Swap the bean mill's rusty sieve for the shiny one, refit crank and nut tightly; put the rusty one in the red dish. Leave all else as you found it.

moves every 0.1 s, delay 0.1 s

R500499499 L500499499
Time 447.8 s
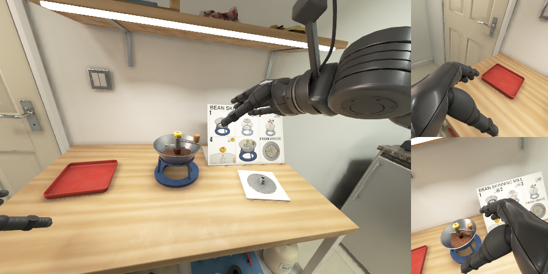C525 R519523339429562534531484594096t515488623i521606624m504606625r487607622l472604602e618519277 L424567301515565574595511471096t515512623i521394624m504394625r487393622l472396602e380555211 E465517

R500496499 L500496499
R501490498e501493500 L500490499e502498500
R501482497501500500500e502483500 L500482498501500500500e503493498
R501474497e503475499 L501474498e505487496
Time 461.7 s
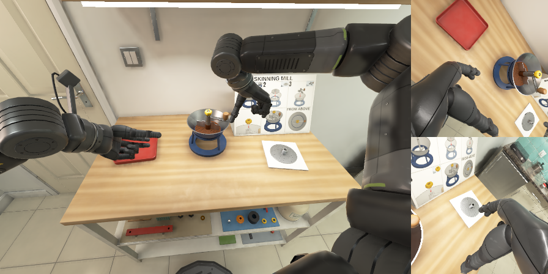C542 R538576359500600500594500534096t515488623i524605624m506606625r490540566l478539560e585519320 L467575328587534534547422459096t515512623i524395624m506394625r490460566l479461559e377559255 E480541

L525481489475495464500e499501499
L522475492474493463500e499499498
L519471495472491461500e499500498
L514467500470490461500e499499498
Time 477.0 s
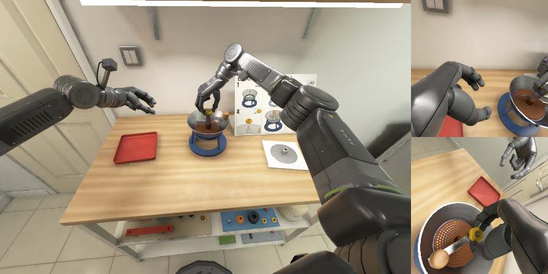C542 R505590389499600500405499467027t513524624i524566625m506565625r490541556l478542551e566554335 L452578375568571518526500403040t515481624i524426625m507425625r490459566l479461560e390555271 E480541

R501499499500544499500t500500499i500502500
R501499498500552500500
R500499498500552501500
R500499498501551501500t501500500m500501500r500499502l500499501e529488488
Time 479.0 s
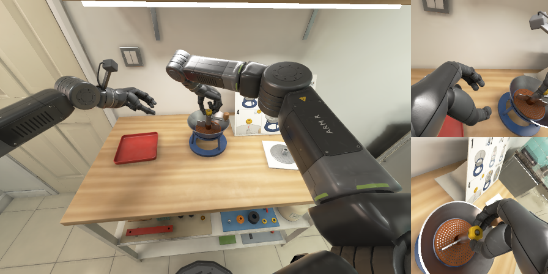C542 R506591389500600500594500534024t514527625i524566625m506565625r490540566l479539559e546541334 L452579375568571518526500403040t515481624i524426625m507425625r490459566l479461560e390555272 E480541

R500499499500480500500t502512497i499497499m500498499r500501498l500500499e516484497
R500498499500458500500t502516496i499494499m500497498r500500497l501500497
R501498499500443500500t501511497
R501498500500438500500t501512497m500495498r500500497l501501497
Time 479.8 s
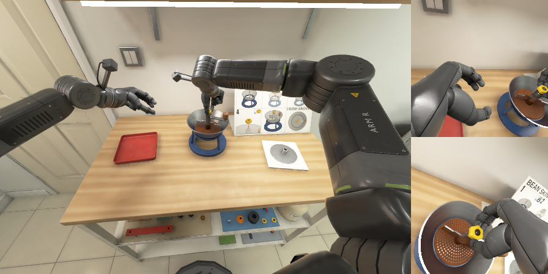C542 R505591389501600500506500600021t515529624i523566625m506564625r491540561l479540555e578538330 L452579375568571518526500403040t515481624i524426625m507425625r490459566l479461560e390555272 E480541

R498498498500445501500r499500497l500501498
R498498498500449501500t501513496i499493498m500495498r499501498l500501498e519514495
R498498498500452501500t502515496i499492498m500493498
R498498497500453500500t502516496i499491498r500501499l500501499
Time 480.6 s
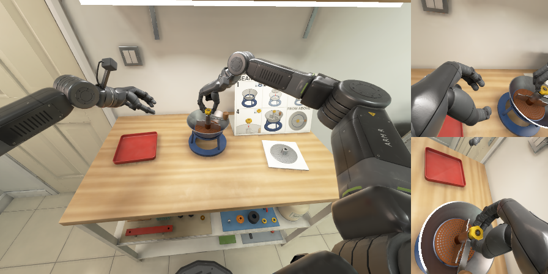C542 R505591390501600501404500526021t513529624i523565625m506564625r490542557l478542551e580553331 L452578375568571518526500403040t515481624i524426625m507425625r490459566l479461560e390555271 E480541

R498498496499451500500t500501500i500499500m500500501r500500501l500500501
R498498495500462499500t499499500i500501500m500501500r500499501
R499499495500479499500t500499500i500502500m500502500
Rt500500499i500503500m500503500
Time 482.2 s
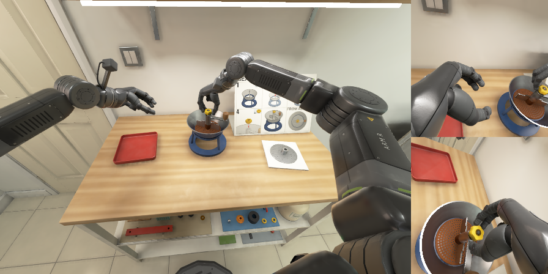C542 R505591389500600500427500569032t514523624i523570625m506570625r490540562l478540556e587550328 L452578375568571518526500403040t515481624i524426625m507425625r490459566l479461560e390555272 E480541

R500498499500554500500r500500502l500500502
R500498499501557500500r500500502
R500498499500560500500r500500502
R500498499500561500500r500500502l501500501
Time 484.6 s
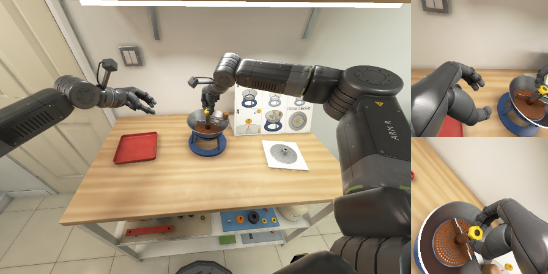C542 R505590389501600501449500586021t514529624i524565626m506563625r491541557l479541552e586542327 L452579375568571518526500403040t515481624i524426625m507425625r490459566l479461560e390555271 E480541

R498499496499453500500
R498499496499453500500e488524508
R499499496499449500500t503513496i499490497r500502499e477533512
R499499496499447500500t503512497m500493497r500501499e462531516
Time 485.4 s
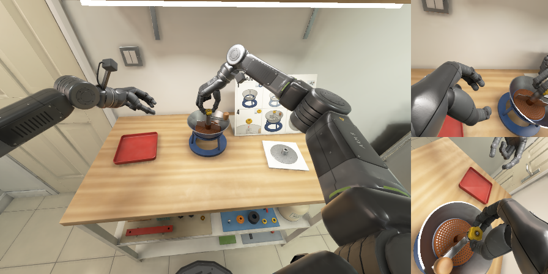C542 R505590389500600501403500475023t514527624i523565626m505564625r490542556l478542551e567554334 L452579375568571518526500403040t515481624i524426625m507425625r490459566l479461560e390555271 E480541

R500500496499507499500t501498500i500503500m500502500
R501499497499531499500t501497500i500504500m500504500
R501500497499546500500t501497500m500504500
R501499498499552501500m500502500e544497487
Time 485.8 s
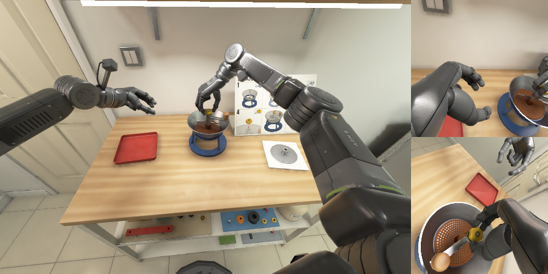C542 R505590389501600501400501491029t514524624i523569626m505567625r490542556l478542551e576555332 L452579375568571518526500403040t515481624i524426625m507425625r490459566l479461560e390554271 E480541

R500500498500552501500t501500500i500502500m500502500r500499502l500498504
R499499499500551501500i500501500m501502500r500499506l500499503
R498499498500550501500r500499506l501497503
R499499499500550501500l501498503
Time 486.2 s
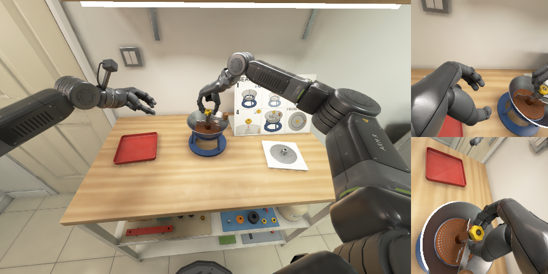C542 R505591389501600500417501556033t515523624i523571626m506570625r490541560l478540554e587552329 L452579375568571518526500403040t515481624i524426625m507425625r490459566l479461560e390555272 E480541

R500498499500551500500r500500502
R500498499500554500500r500500502
R499498499500557500500r500500502l500500502
R499499499501560500500r500500502
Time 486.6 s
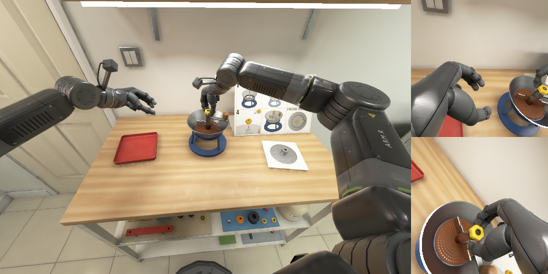C542 R505591389500600500472500596033t515523624i523571626m506571625r490540564l479538557e582548330 L452579375568571518526500403040t515481624i524426625m507425625r490459566l479461560e390555272 E480541

R500499499501562499500r500500502e452491513
R500499499500562499500l500501501
R500498498499562499500
R500499497499561499500t500503500i500495499m500497500l500501501e439491505 Le501501501
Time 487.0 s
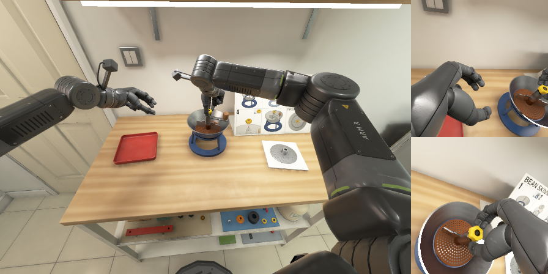C542 R506590390499600501550500587033t515523624i523571626m506571625r490540566l479539559e563545335 L452579375568571518526500403040t515481624i524426625m507425625r490459566l479461560e390555272 E480541

R500500497499553499500t500504500i500493499m500495500e444483499 Le501502501
R501498497500543499500t500504500i500494500m500495500e453482496
R500498497500526500500t500504500i500501500m500495500
Rt500499500m500495500
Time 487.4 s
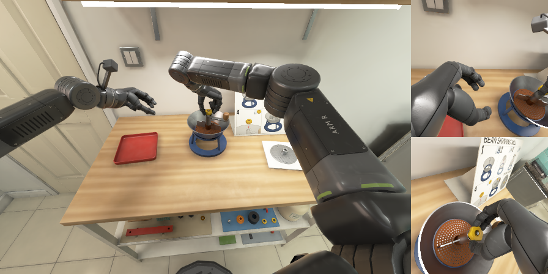C542 R506591389500600500593500538025t515526624i524566626m506566625r490540566l478539559e546540334 L452579375568571518526500403040t515481624i524426625m507425625r490459566l479461560e390555272 E480541

Rm500497500
R501499499500495500500t501504499i500495499m500498498e503496499
R500499500500475500500t501509498i500493499m500497498r500500497l501500497e519484498
R500499500500454500500
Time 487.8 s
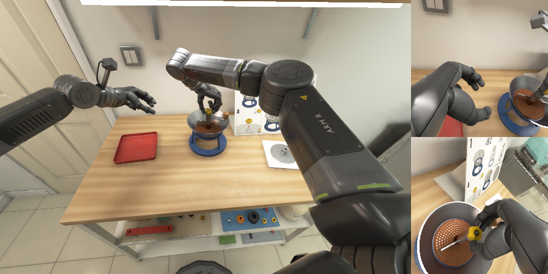C542 R506590389500600500593500538023t515527624i524566625m506564625r490540566l478539559e548538333 L452578375568571518526500403040t515481624i524426625m507425625r490459566l479461560e390555272 E480541

R501499499500442500500m500496499r500500497
R500499499500439500500t502509498i499495499m500495498r500500497l500500498
R499498499500438500500t501510498i499493499l500500498
R499498499500439500500t501511497i499493498m500495498r500500497l500501498
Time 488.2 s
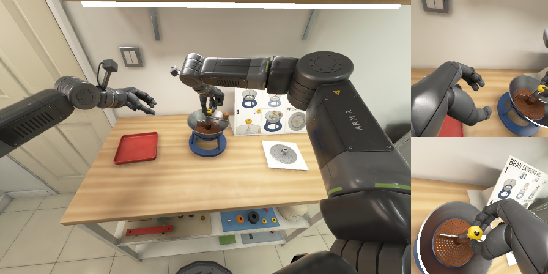C542 R506591390500600500541500591022t515528624i524565625m506564625r490540562l479540556e569536332 L452579375568571518526500403040t515481624i524426625m507425625r490459566l479461560e390555272 E480541

R498499498500440500500t501512497i499492498m500494498r500500497l501501498e547512489
R498499497500441500500t502514496i498491497m499493497l500501498
R498498497500445500500t502515496r500501497l500501498
R498498497500449501500i498490497m500492497l500501498
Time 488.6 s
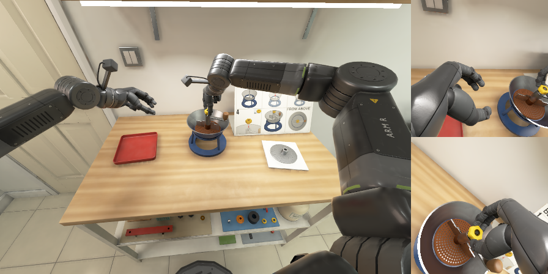C542 R505590389501600500464500593021t514529624i524565625m506564625r490540559l479541553e585541328 L452579375568571518526500403040t515481624i524426625m507425625r490459566l479461560e390555272 E480541

R498498497499452501500t502514496
R498498496499453500500r499501499l500501499
R498498496499453500500
R498498496500450500500e477529512
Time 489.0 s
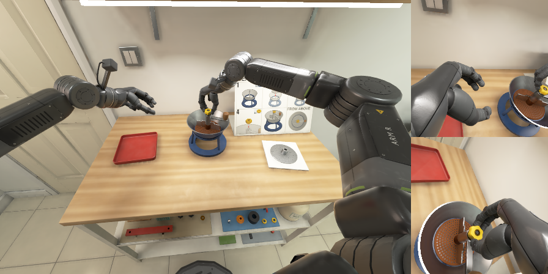C542 R505590389501600501415500553021t514529624i523565625m506564625r490542557l478542551e586548328 L452579375568571518526500403040t515481624i524426625m507425625r490459566l479461560e390555271 E480541

R498498496499447500500t503513496r500501499e462529515
R499499495498448500500t501506499i500496499m500496499r500501500e452518515
R499499495498452500500t499500500i500501500m500501500r500499500e445503514
R499499494499466500500t500499500r500499500e457496510
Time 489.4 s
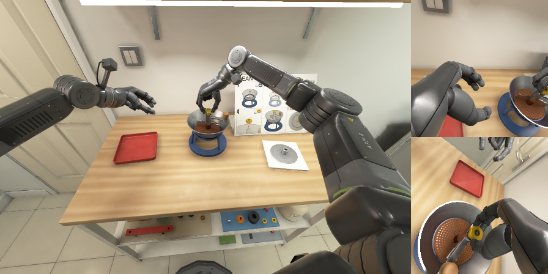C542 R505590389500600501401500489022t514528624i524565625m506564625r490542556l478542551e570555333 L452579375568571518526500403040t515481624i524426625m507425625r490459566l479461560e390555271 E480541

R500499495499483499500t501499500i500502500m500502500
R500499495499494499500t501499500i500503500m500502500
Rt501498500i500504500m500504500
hold
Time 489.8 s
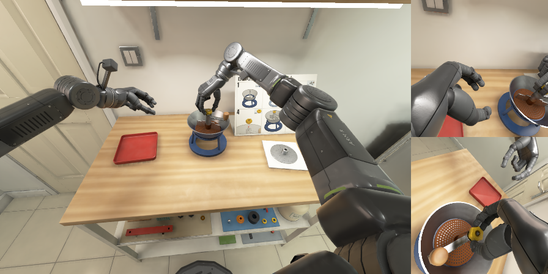C542 R505590389500600501406500466027t513526624i523568625m506567626r490541556l478542551e565554335 L452579375568571518526500403040t515481624i524426625m507425625r490459566l479461560e390555271 E480541

R500499498t501498499i500501500
Rt501499500
R500499499500513500500t501500500m500501500r500500502l500499501
R500499499500532500500r500499504l500498503
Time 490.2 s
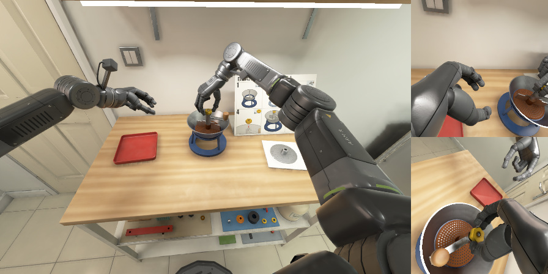C542 R505590389500600500406500467031t514524624i523570625m506569625r490541556l478542551e566554335 L452579375568571518526500403040t515481624i524426625m507425625r490459566l479461560e390555272 E480541

R501499498500546500500r500499503l500499503
R501498498500551500500l500500503
R500498498500552501500r500500502l500500503e537491486
R499498499501551501500t501499500l500500502
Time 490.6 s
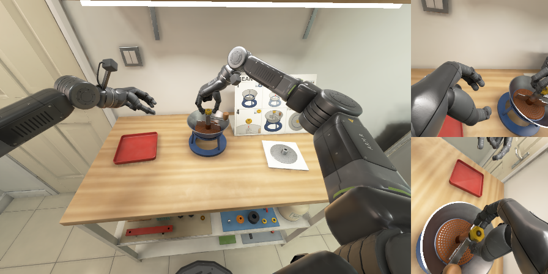C542 R505590389501600500403501526031t514524624i523570625m506570625r490540560l478541555e583554330 L452579375568571518526500403040t515481624i524426625m507425625r490459566l479461560e390555272 E480541

R498499499501550501500r500500502l500500502
R498499499500549501500r500500502
R499499499500551501500r500500502
R500498499500554500500r500500502l501500501
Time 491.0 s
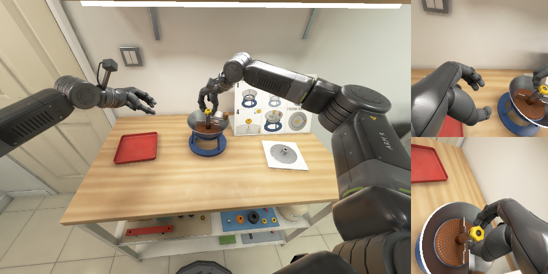C542 R505590389500600500440500580032t515523624i523570625m506570625r490540562l478541557e586549329 L452579375568571518526500403040t515481624i524426625m507425625r490459566l479461560e390555272 E480541

R500498499501558500500r500500502
R500498499500560500500r500500502
R499498499500562500500r500500502l500499501
R500498499500562499500e444493512
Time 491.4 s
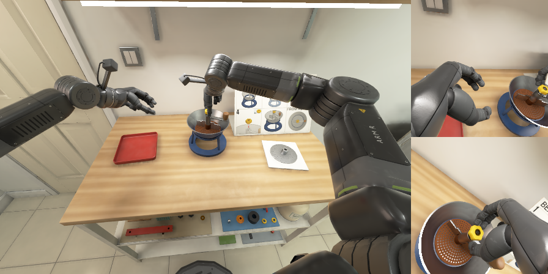C542 R505590389499600500512500599032t515523624i523570625m506570625r490540565l478541558e573546333 L452579375568571518526500403040t515481624i524426625m507425625r490459566l479461560e390555272 E480541

R500499498500562499500
R500499497500561499500t500502501i500497500m500496500l501499501e439490504 Le501501501
R500500496499553499500t500504500i500495500m500495500e444486499
R500498497499543499500t500504500i500495500m500495500e452483496 Le500499500
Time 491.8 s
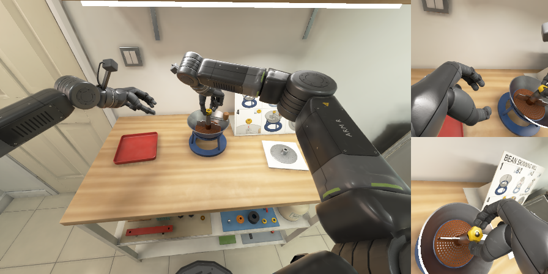C542 R506591389500600501580500560030t515524624i523569625m506568625r490540566l479539559e552543334 L452579375568571518526500403040t515481624i524426625m507425625r490459566l479461560e390555272 E480541

R500498498500525500500t500505500i500495500m500495500
R500498498500510500500i500499500m500494500
R501499498500502500500t500502499i500497499m500498499
R501499499500495500500t501509497i499494498m500496497r500500498l500500498e503496499
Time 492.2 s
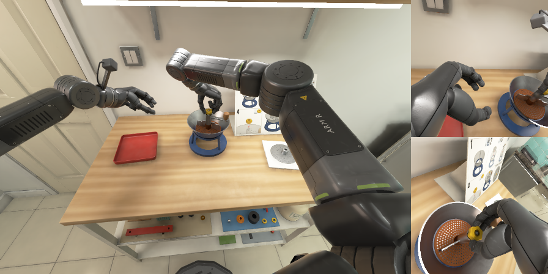C542 R506590389500600500594500534023t515527625i524566626m506564626r490540566l479539559e545540334 L452578375568571518526500403040t515481624i524426625m507425625r490459566l479461560e390555272 E480541

R500499500500475500500t501515495i499491497m500494496r500500497e521486498
R500498500500454500500t501516495m500493497l501500497
R500498499500442500500t502516496i499491498r500500497
R500498499500439500500r500500497l501501498
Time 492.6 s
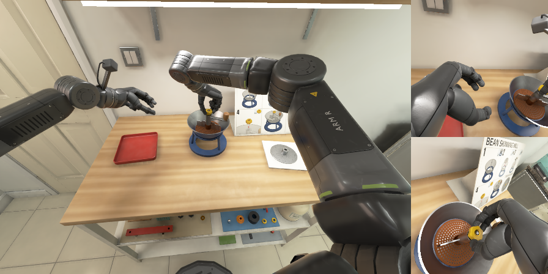C542 R506591389500600500574499567021t514529624i524565625m506563625r490540563l479539557e559536333 L452579375568571518526500403040t515481624i524426625m507425625r490459566l479461560e390555272 E480541

R500498499500438500500r500500497l500500498
R499498499500438500500r500500497l500500498e555507489
R499498498500440500500
R498498498499441500500r500501497l500501498
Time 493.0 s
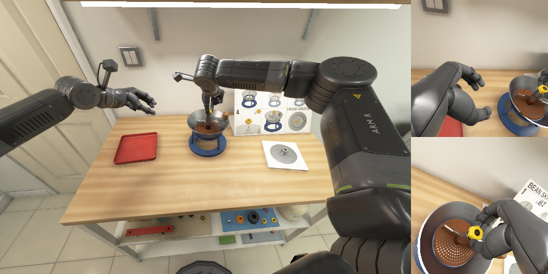C542 R505591389501600500502500600021t515529624i524565626m506564625r490540560l479539554e579538330 L452579375568571518526500403040t515481624i524426625m507425625r490459566l479461560e390555272 E480541

R498498498500445500500
R498498497500449501500e518514495
R498498497500452501500t503514496i498490497r499501499l500501498
R498498497499453500500
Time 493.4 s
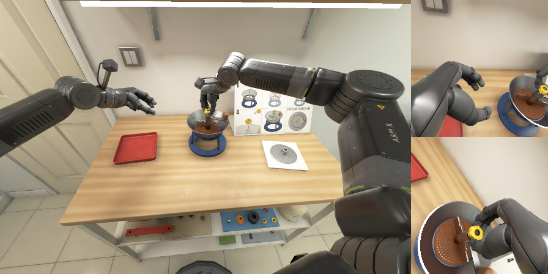C542 R505590389501600501436500577021t514529624i524565626m506564625r490541557l479540552e587544327 L452579375568571518526500403040t515481624i524426625m507425625r490459566l479461560e390555271 E480541

R498498496499452500500e487524509
R498498496499450500500r500501499e475533513
R498498496499447500500e461530516
R498499495499448500500t501507499i499495499m500496499e452516516
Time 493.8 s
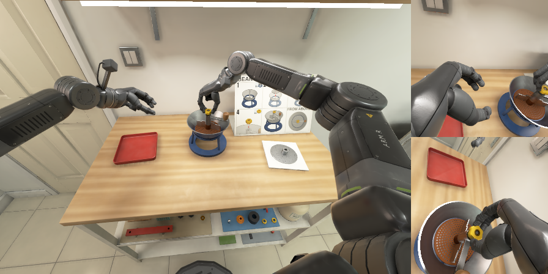C542 R505590390501600501403501523021t515529624i524565626m506564625r490542556l478541551e579554331 L452579375568571518526500403040t515481624i524426625m507425625r490459566l479461560e390555271 E480541

R498499495499453500500t499500500i500501500m500501500r500499501e448502513
R499498495499465500500t500499500e455497509
Rt501499500i500502500m500502500e474495505
R500499496499506499500t501499500i500503500m500502500
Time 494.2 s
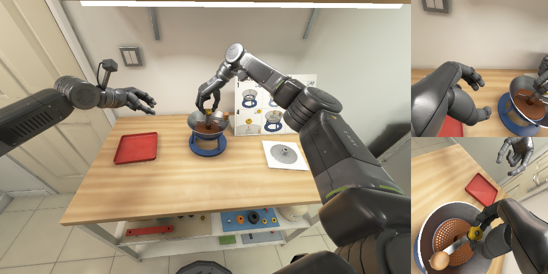C542 R505590389499600501405500468025t514526624i523566626m506565625r490541557l478541551e565554334 L452579375568571518526500403040t515481624i524426625m507425625r490459566l479461560e390555271 E480541

R501499497499531499500t501498500i500504500m500503500
R501499497499547500500t501498499m500504500
R501499498500552501500t501498499i500502500
R499500498500551501500t501499500r500500501l500499501
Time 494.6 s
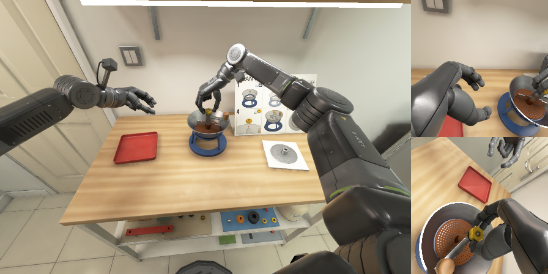C542 R505590389501600500400501509031t515524624i523570626m506569625r490541557l478541551e580555331 L452578375568571518526500403040t515481624i524426625m507425625r490459566l479461560e390554271 E480541

R499499499500550501500r500500504l500499503e524488490
R498499499500550501500r500499503
R499498499500550500500r500501505l501499506
R499498498500552500500r500500505l501499504
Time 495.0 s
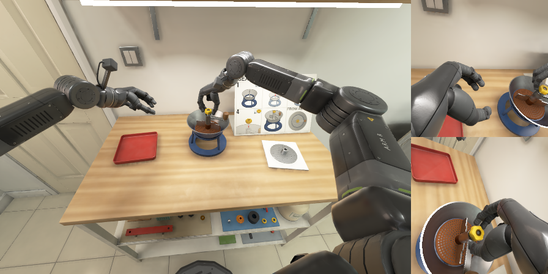C542 R505590389500600500427500569033t515523624i523571626m506570625r490540560l478540554e587550328 L452578375568571518526500403040t515481624i524426625m507425625r490459566l479461560e390555272 E480541

R500498499501554500500i500499500l500500503
R500499499501557500500r500499503l500500502
R500499499500560500500
R499499499500561500500
